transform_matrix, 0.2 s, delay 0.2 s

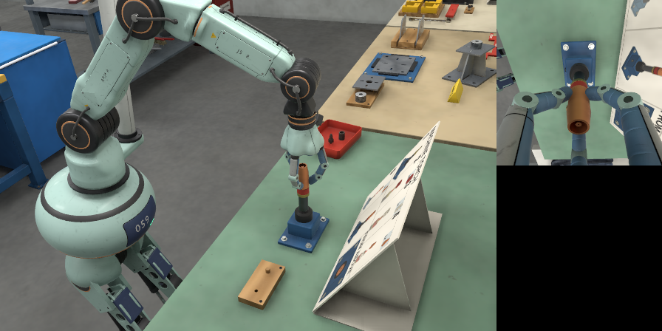R 529 51 165, 0 0 -100, 80 -60 0, 20, tips 0 -19 145, 16 9 144, -16 9 144. Base. Camera 802 -795 803, -36 75 -55, 92 38 -9
matrix: 0.602 0.799 -0.005 0.529 0.799 -0.602 0.000 0.051 -0.003 -0.004 -1.000 0.165; gripper: 0.020; thumb: 0.000 -0.019 0.145; index: 0.016 0.009 0.144; middle: -0.016 0.009 0.144
base: 0.000 0.000 0.000

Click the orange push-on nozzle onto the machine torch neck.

matrix: 0.601 0.799 -0.005 0.529 0.799 -0.601 -0.001 0.051 -0.003 -0.003 -1.000 0.166; gripper: 0.008; thumb: 0.000 -0.019 0.144; index: 0.015 0.009 0.144; middle: -0.015 0.009 0.145
